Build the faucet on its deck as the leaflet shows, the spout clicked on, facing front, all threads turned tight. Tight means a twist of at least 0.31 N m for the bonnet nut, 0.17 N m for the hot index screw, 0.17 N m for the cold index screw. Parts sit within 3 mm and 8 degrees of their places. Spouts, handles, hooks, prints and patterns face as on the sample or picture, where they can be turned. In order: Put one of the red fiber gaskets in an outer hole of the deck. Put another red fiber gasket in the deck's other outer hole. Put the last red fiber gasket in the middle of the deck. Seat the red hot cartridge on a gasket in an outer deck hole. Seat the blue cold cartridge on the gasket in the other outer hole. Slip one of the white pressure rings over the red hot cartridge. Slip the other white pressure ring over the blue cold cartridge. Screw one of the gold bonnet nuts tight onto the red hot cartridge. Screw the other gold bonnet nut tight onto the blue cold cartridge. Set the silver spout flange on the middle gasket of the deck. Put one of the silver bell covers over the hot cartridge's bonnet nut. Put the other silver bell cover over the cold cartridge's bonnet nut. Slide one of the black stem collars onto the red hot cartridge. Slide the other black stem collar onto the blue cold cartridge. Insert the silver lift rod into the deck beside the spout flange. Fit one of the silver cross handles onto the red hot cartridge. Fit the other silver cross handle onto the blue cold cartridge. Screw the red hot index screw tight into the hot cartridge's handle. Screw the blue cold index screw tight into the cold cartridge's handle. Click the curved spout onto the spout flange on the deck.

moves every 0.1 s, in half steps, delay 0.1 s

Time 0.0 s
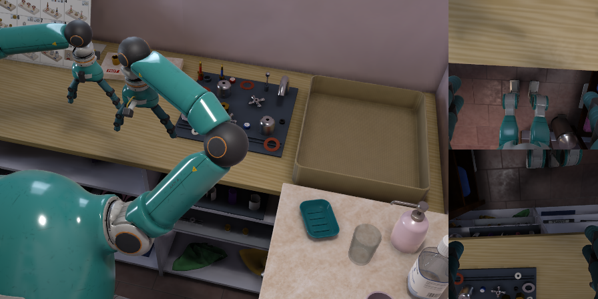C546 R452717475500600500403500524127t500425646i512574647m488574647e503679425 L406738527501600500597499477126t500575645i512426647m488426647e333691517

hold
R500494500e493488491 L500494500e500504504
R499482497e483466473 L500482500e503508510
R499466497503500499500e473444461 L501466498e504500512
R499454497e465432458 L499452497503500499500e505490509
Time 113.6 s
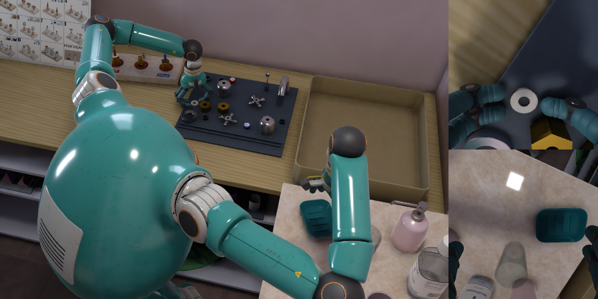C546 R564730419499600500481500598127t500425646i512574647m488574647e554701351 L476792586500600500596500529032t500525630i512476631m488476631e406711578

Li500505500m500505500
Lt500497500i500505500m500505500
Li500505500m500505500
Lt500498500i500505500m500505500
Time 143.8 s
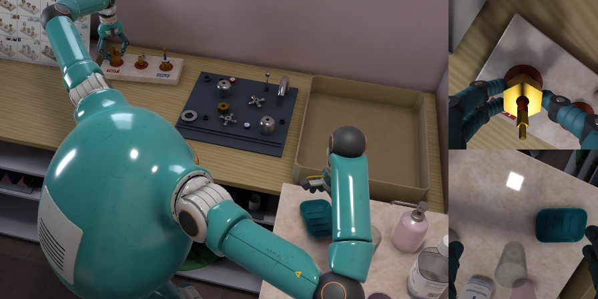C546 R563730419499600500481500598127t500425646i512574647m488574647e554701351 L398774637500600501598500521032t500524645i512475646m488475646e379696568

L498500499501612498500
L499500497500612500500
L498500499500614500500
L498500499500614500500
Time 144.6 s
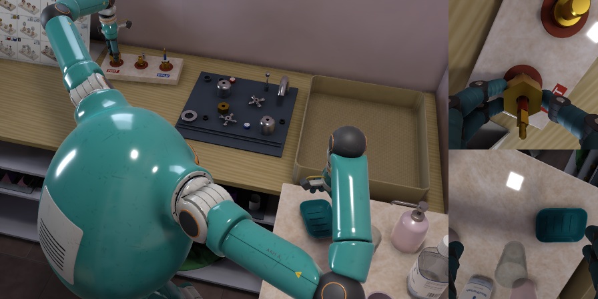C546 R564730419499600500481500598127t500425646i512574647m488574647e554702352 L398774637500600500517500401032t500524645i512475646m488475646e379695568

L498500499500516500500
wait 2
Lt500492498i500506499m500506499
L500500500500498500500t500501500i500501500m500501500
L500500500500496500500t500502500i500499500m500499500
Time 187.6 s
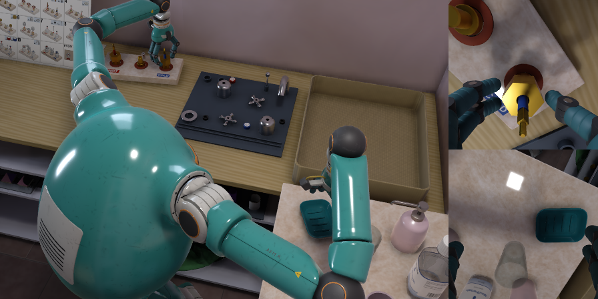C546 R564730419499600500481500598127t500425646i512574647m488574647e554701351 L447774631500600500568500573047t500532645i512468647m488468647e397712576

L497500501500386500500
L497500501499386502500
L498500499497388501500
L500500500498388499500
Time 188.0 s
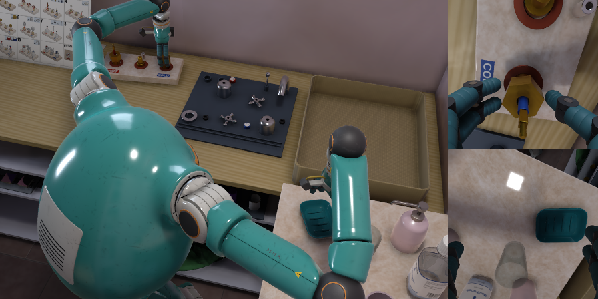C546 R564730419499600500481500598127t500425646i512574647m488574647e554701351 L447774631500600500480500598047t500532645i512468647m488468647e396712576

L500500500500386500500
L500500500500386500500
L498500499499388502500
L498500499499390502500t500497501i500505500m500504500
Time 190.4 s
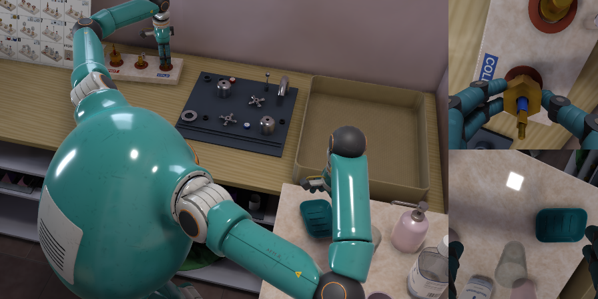C546 R564730419499600500481500598127t500425646i512574647m488574647e554701352 L447775631500600500505500600032t500524645i512475646m488475646e396712576

L501500498500614500500
L501500498500614500500
L501500498501614498500
L501500498501612498500
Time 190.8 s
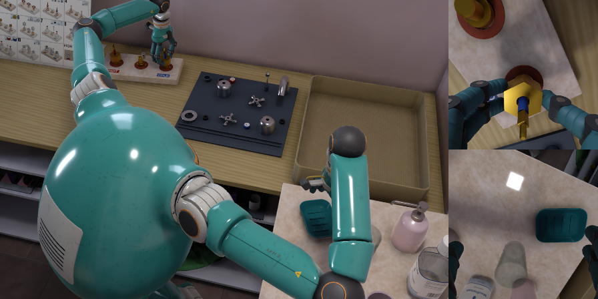C546 R564730419499600500481500598127t500425646i512574647m488574647e554701352 L447775631500600500578500562032t500525645i512476646m488476646e396712576

L501500498500612500500
L502500496502614501500
L502500496501614498500
L499500497501614498500
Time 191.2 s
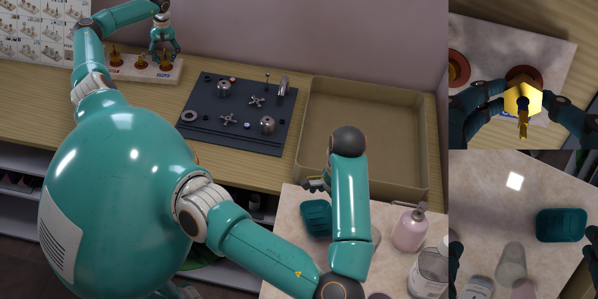C546 R564730419499600500481500598127t500425646i512574647m488574647e554701352 L447775631500600501599500483032t500525645i512475646m488476646e396712576

L499500497500614500500
L499500497500612500500
L499500497500612500500
L497500497500614500500
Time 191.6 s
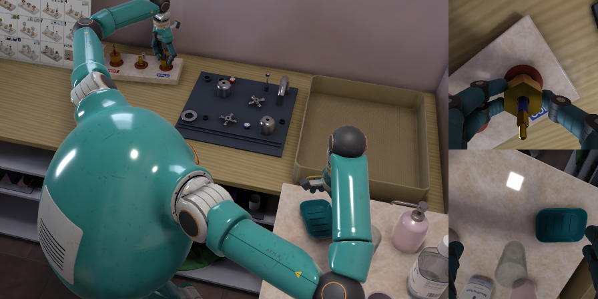C546 R564730419499600500481500598127t500425646i512574647m488574647e554701351 L447775631500600500553500415032t500525645i512475646m488476646e396712576

L497500497500612500500
L497500497500598500500
L496500498500580500500
L496500498500548500500
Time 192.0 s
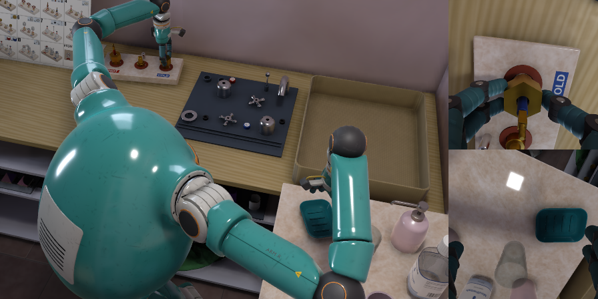C546 R564730419499600500481500598127t500425646i512574647m488574647e554701351 L447775631500600501479501402032t500524645i512475646m488475646e396712576

hold
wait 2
Lt500492498i500507499m500506499
Lt500500499i500501500m500501500
L498500499500496500500t500502500i500499500m500499500
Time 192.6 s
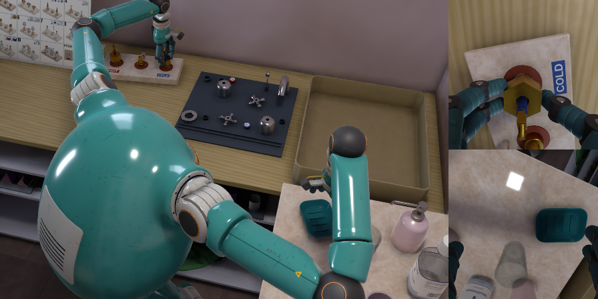C546 R564730419499600500481500598127t500425646i512574647m488574647e554701351 L447775631500600501465501406033t500525645i512475647m488475646e396712576

L498500499498490499500t500503500i500498500m500498500
L498500499497466501500t500503500i500497499m500497499
L498500499499438502500t500505500i500495499m500495499
L500500500500412500500t500505500i500496500m500495500
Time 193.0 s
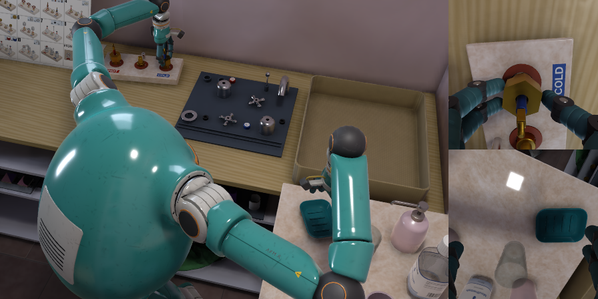C546 R564730419499600500481500598127t500425646i512574647m488574647e554701352 L446775631500600500490500401041t500529645i512471646m488471646e396712576

L500500500500396500500m500497500
L502500501500388500500
L502500501500386500500
L502500501500386500500
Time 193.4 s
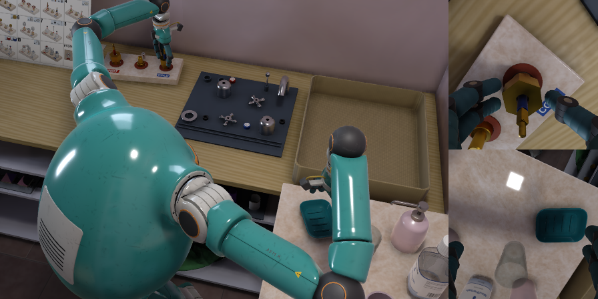C546 R564730419499600500481500598127t500425646i512574647m488574647e554701351 L447775631500600500565500424047t500532645i512469647m488468646e396712576

L500500500497386501500
L500500500497388501500
L500500500500388500500
L500500500500386500500
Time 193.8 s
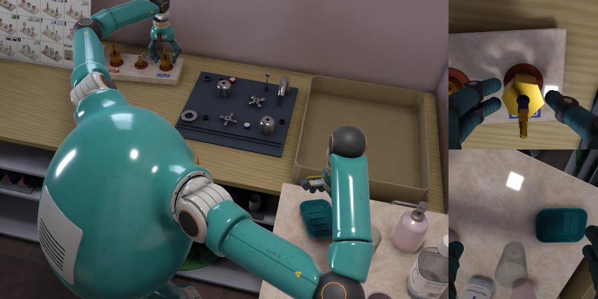C546 R564730419499600500481500598127t500425646i512574647m488574647e554701351 L447775631500600500600500498047t500532645i512469647m488468646e396712576

L499500502500386500500
L499500502499386502500
L499500502499386502500
L500500500500388500500
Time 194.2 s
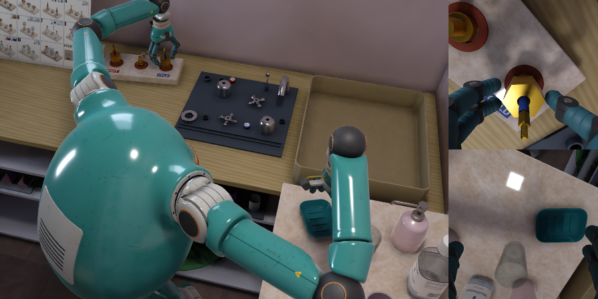C546 R564730419499600500481500598127t500425646i512574647m488574647e554701351 L447775631500600500567500574047t500532645i512469647m488468646e397713576

L500500500500388500500
L499500502498386499500
L499500502498386499500
L500500500499386502500
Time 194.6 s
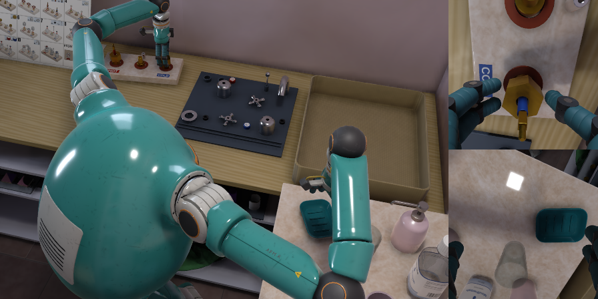C546 R564730419499600500481500598127t500425646i512574647m488574647e554701351 L447775631501600500489500599047t500532645i512469647m488468646e396713576

L498500499499386502500
L498500499500388500500
L498500499500388500500
L500500500498386499500
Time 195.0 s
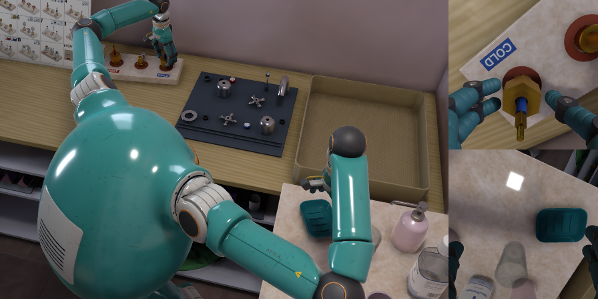C546 R564730419499600500481500598127t500425646i512574647m488574647e554701351 L446775631500600500418500558047t500532645i512469647m488468646e396713576

L500500500498388499500t500497500i500504500m500503500
L501500498500400500500t500496501i500505500m500504501
L501500498499420502500t500496500i500505500
L498500499500452500500t500495500i500505500m500504500
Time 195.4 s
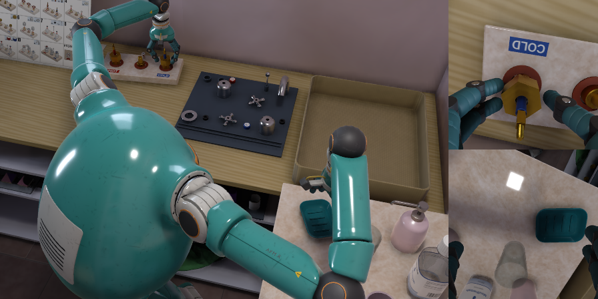C546 R564730419499600500481500598127t500425646i512574647m488574647e554701351 L446775631500600500401500488040t500529646i512472647m488471647e396713576

Lt500495500i500501500m500505500
L499500502500498500500t500495500m500506500
Lt500495500m500501500
Lt500497499i500504499m500503499
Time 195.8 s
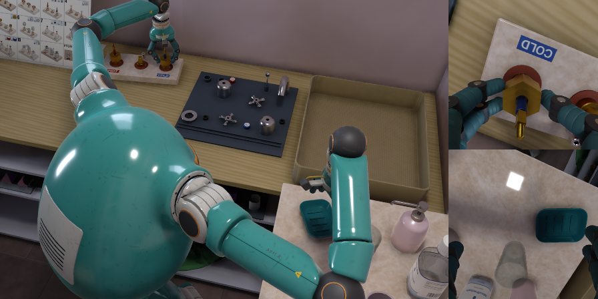C546 R564730419499600500481500598127t500425646i512574647m488574647e554701351 L446775631500600500402500481035t500525646i512473647m488473647e396713576

Lt500491497i500509498m500508498
L500500500500506500500t500486495i500514496m500514496
L500500500500532500500t500485494i500514496m500514496
L500500500500564500500t500484494i500515496m500514496
L499500502500590500500i500514496
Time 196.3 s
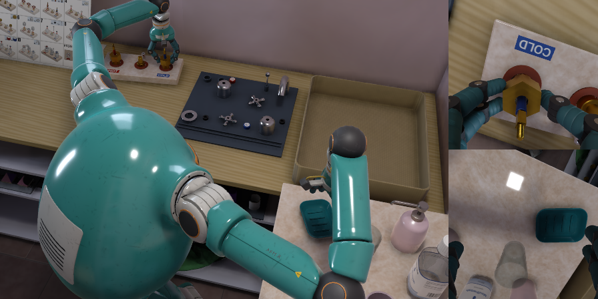C546 R564730419499600500481500598127t500425646i512574647m488574647e554701351 L446775631500600500400500497032t500523645i512474646m488474647e396713576

L500498500500606500500
L500498500500612500500t500485495
L500500500501614498500
L500500500501614498500
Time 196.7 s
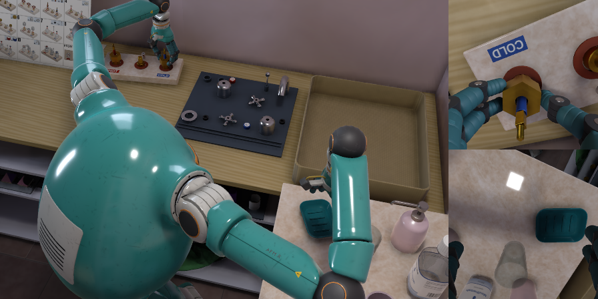C546 R564730419499600500481500598127t500425646i512574647m488574647e554701352 L446775631500600500427500569032t500523645i512474646m488474647e396713576

L500498500502612501500
L500498500502612501500
L501500498501614498500
L501500498501614498500
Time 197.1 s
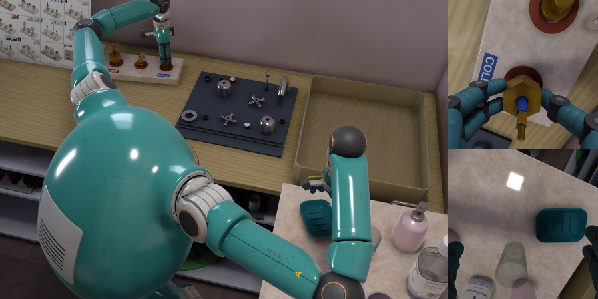C546 R564730419499600500481500598127t500425646i512574647m488574647e554701351 L447775631500600500503500600032t500524645i512474646m488475647e397713576

L499498497502614501500
L499498497502614501500
L498500499500612500500
L498500499500612500500
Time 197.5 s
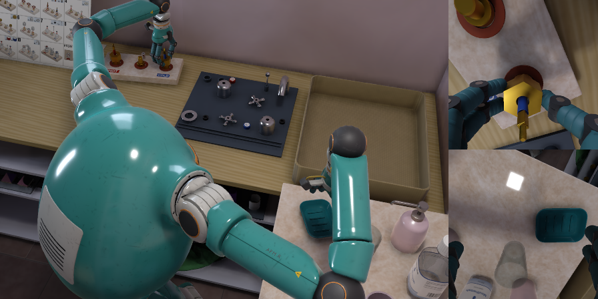C546 R564730419499600500481500598127t500425646i512574647m488574647e554701351 L447775631500600500577500564032t500524645i512475646m488475647e397713576

L499500497500614500500
L499500497501614498500
L498500499501612498500
L498498499502612501500
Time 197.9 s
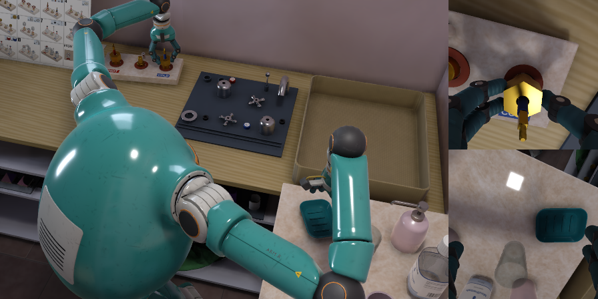C546 R564730419499600500481500598127t500425646i512574647m488574647e554701351 L447775631501600500599499485032t500524645i512475646m488475646e396713576

L499500497502614501500
L498500499500614500500
L498498499500614500500
L496500498500612500500
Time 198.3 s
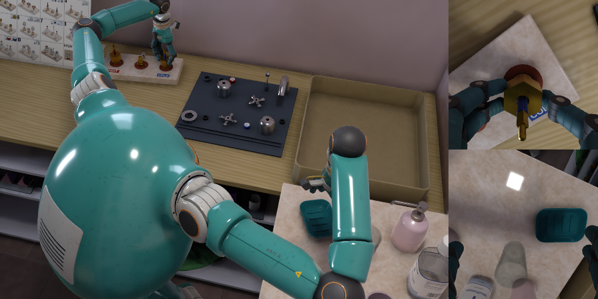C546 R564730419499600500481500598127t500425646i512574647m488574647e554701351 L447775631500600500554500416032t500524645i512475646m488475646e396713576

L496500498501610498500
L498500499500600500500
L498500499500582500500
L498498499500548500500
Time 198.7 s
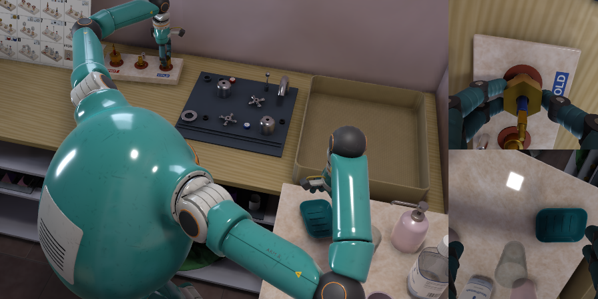C546 R564730419499600500481500598127t500425646i512574647m488574647e554701351 L447775631500600500480500402032t500524645i512475646m488475646e396712576

hold
hold
hold
L498500499500498500500t500491498i500506499m500506499
L498500499500496500500t500501500i500501500m500501500
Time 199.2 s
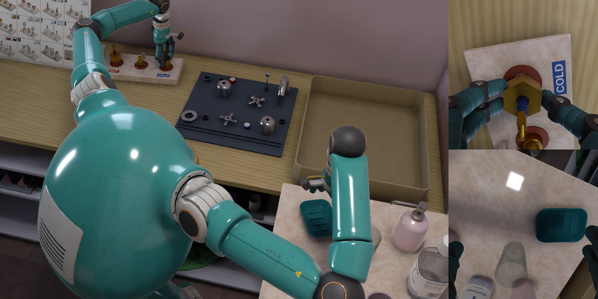C546 R564730419499600500481500598127t500425646i512574647m488574647e554701351 L447775631500600500467500406032t500524645i512475646m488475646e396712576

Lt500502500i500499500m500499500
L498500499500492500500t500503500i500498500m500498500
L498500499500466500500t500503500i500497500m500497500
L500500500500438500500t500506500i500494500m500495500
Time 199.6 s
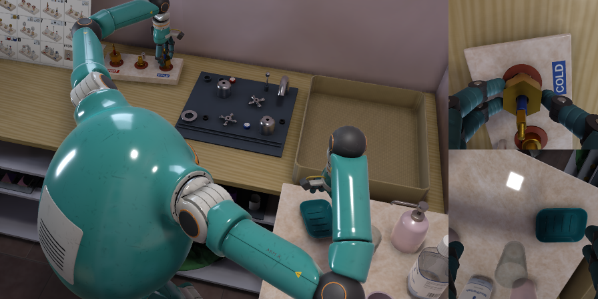C546 R564730419499600500481500598127t500425646i512574647m488574647e554701352 L446775631500600500473500404037t500527646i512472647m488472647e396712576

L502500501500412500500i500496500
L503500499498396499500
L503500499498390499500m500499500
L500500500499388502500
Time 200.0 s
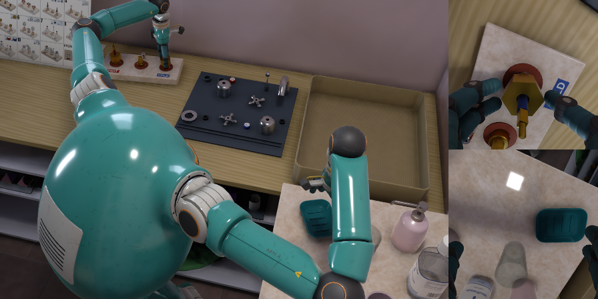C546 R564730419499600500481500598127t500425646i512574647m488574647e554701351 L446775631500600500540500408047t500532646i512468647m488468647e396712576

L502500501499386502500
L502500501500386500500
L501500503500386500500
L499500502500388500500
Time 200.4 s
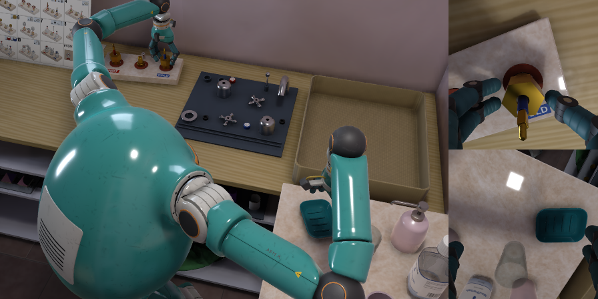C546 R564730419499600500481500598127t500425646i512574647m488574647e554701351 L447775631500600500595500469047t500532646i512468647m488468647e396713576

L500500500500388500500
L500498500500386500500
L499498502498386499500
L499500502497388501500
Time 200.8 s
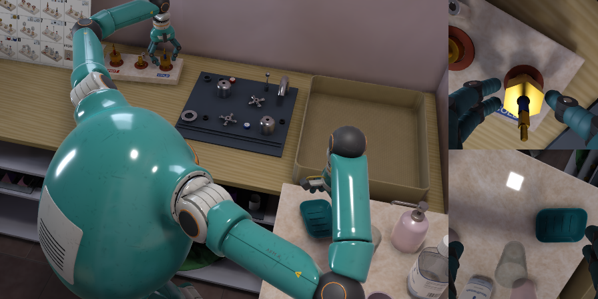C546 R564730419499600500481500598127t500425646i512574647m488574647e554701351 L447775631500600501586499550047t500532646i512468647m488468647e396713576

L500502500497388501500
L500500500500386500500
L498500499500386500500
L498500499499386502500
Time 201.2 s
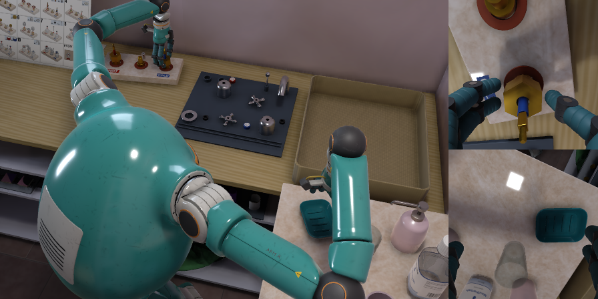C546 R564730419499600500481500598127t500425646i512574647m488574647e554701351 L447775631500600500519500598047t500532646i512468647m488468647e396713576

L500500500499386502500
L500500500500388500500
L500500500500388500500
L498500499498386499500
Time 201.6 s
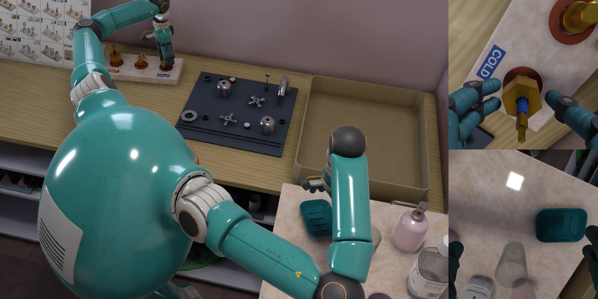C546 R564730419499600500481500598127t500425646i512574647m488574647e554701352 L446775631500600500440500580047t500532646i512468647m488468647e396713576

L500500500498386499500
L500500500499390502500t500496500i500505500m500505500
L500500500499402502500t500495500m500506500
L500500500500418500500t500495500i500505500
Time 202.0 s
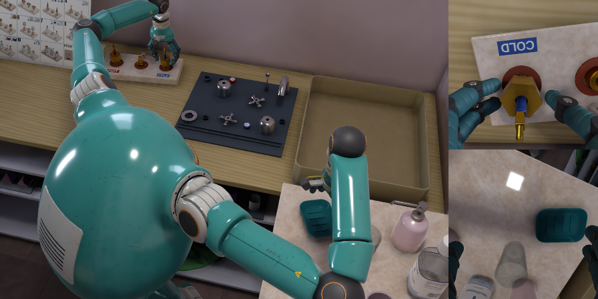C546 R564730419499600500481500598127t500425646i512574647m488574647e554701351 L446775631500600500400500510044t500531646i512470647m488470647e396713576

L500500500500452500500t500495500i500505500m500506500
L498500499500484500500t500495500i500500499m500506500
L498500499t500495500i500499500m500501500
Lt500497499i500503499m500504498
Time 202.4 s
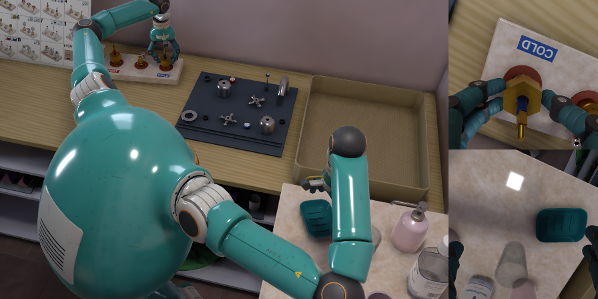C546 R564730419499600500481500598127t500425646i512574647m488574647e554701351 L446775631500600500402500480035t500525646i512473647m488474648e396713576

Lt500492497i500509498m500509497
Lt500486495i500514497m500515496
L500500500500506500500t500485494i500514496m500516495
L500500500500532500500t500485495
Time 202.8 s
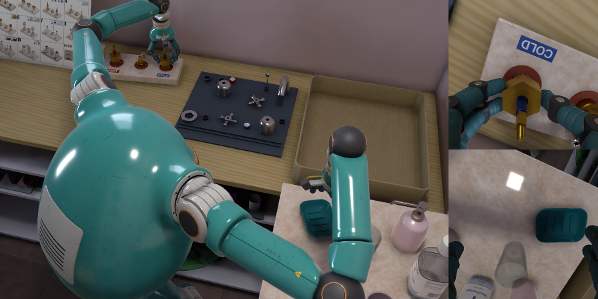C546 R564730419499600500481500598127t500425646i512574647m488574647e554701351 L446775631500600500402500482032t500524645i512474646m488475647e396713576

L497500501500564500500i500513497m500515496
L497500501500590500500
L499500502500606500500
L500500500500612500500
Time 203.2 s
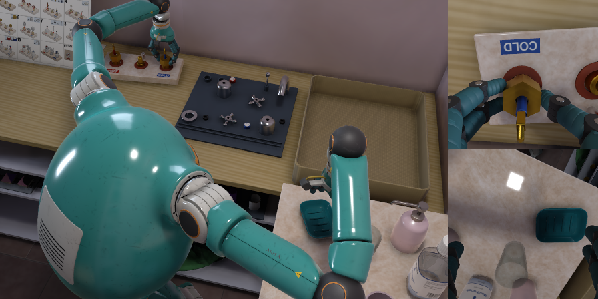C546 R564730419499600500481500598127t500425646i512574647m488574647e554701351 L446775631500600500405500532032t500524645i512474646m488475647e396713576

L500500500503612499500
L500500500503612499500
L500500500500614500500
L500500500500614500500
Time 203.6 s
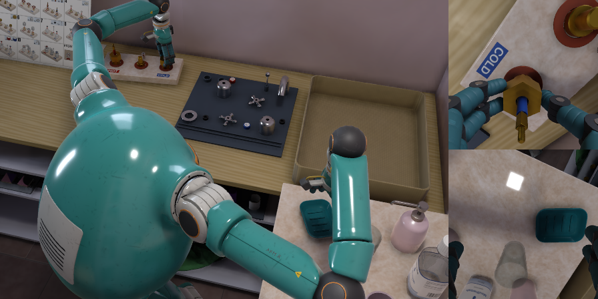C546 R564730419499600500481500598127t500425646i512574647m488574647e554701351 L447775631500600500471500596032t500524645i512475646m488475647e397713576

L500500500500614500500
L500500500503614499500
L500500500503612499500
L501500498500612500500
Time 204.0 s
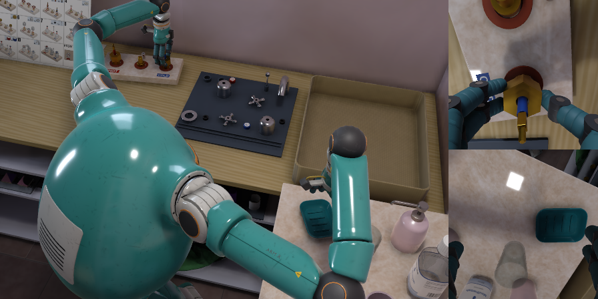C546 R564730419499600500481500598127t500425646i512574647m488574647e554701351 L447775631500600500543500590032t500524645i512475646m488475647e397713576

L501500498500614500500
L499500497501614498500
L499500497501614498500
L499500497500614500500
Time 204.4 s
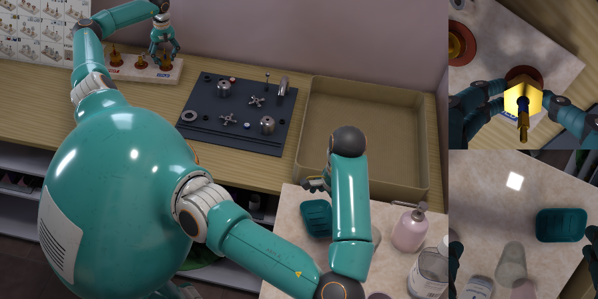C546 R564730419499600500481500598127t500425646i512574647m488574647e554701352 L447775631500600500599500517032t500525645i512475646m488476647e396713576

L501500498500612500500
L499500497500612500500
L499500497501614498500
L499500497501614498500
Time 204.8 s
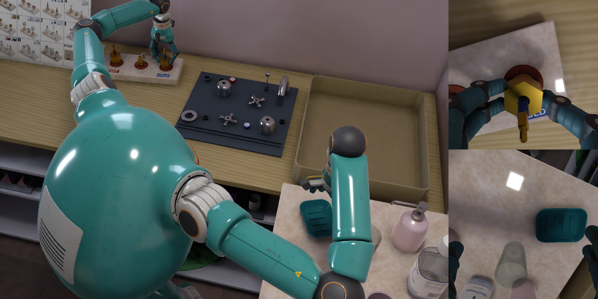C546 R564730419499600500481500598127t500425646i512574647m488574647e554701351 L447775631500600500578500438032t500525645i512475646m488476647e396713576

L499500497500614500500
L499500497500612500500
L496500498500610500500
L496500498500600500500
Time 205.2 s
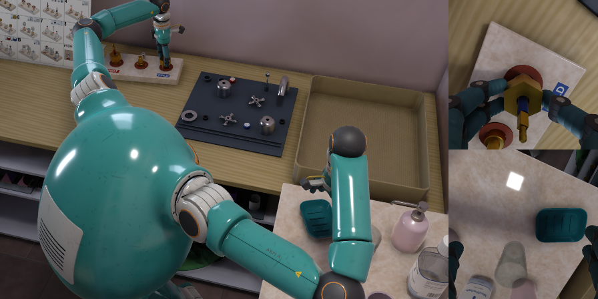C546 R564730419499600500481500598127t500425646i512574647m488574647e554701351 L447775631500600500507500400032t500525645i512475646m488476647e396713576

L496500498500582500500
L496500498500548500500
hold
hold
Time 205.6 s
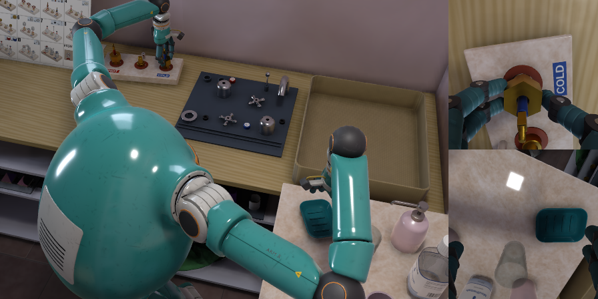C546 R564730419499600500481500598127t500425646i512574647m488574647e554701351 L447775631500600500468500405032t500524645i512475647m488475647e396713576

hold
L500500500500500500500
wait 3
L498500499500498500500t500490497i500507498m500508498
L496500498500496500500t500498500i500501500m500501500
Lt500501500i500499500m500499500
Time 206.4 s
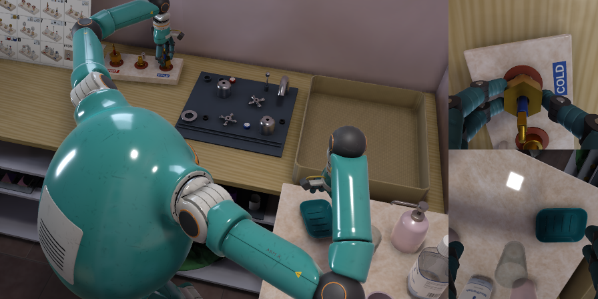C546 R564730419499600500481500598127t500425646i512574647m488574647e554701351 L447775631500600500468501405033t500525645i512475647m488475647e396712576

L498500499499492502500t500503500i500498500m500498500
L498500499499466502500t500504500i500497500m500497500
L500500500500438500500t500506500i500495500m500495500
L500500500500414500500t500505500
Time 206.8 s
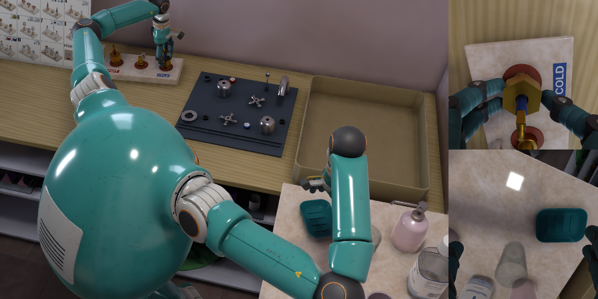C546 R564730419499600500481500598127t500425646i512574647m488574647e554701352 L446775631500600500486500401039t500528646i512472647m488472647e396712576

L502500501498396499500i500497500
L502500501498388499500t500502500
L502500501500386500500
L502500501499386502500
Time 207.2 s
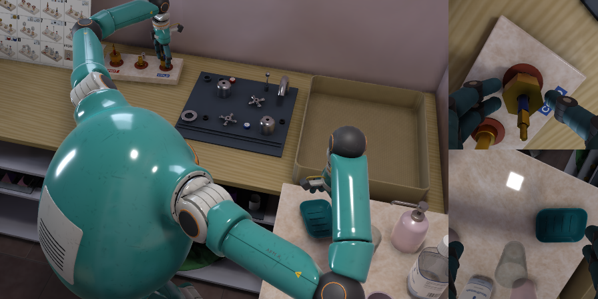C546 R564730419499600500481500598127t500425646i512574647m488574647e554701351 L446775631500600500559500419047t500532646i512468647m488468647e396713576

L500500500499388502500
L500500500500388500500
L500500500500386500500
L500500500500386500500
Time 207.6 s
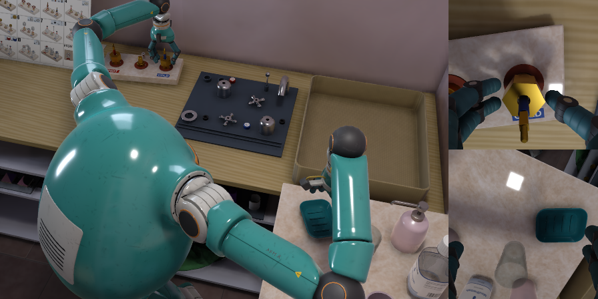C546 R564730419499600500481500598127t500425646i512574647m488574647e554701351 L447775631500600500598500480047t500533646i512468647m488468647e396713576

L502500501500386500500
L499498502499386502500
L499500502497388501500
L500500500498388499500
